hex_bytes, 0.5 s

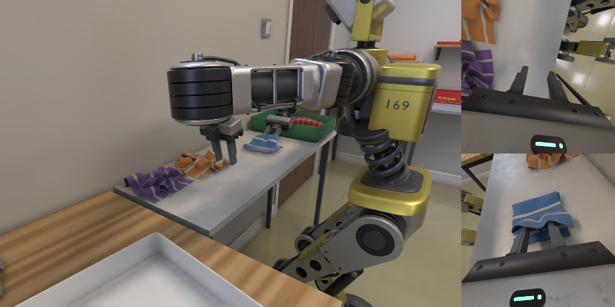R 171 376 1191, -52 53 -67, -79 1 61, 37. L -11 290 732, 15 97 19, 79 0 -61, 40. Base. Camera 413, 0 35 94, 100 -1 0

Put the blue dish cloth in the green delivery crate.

7F57F560D7F16507F4952800800800800800800A2A800800800
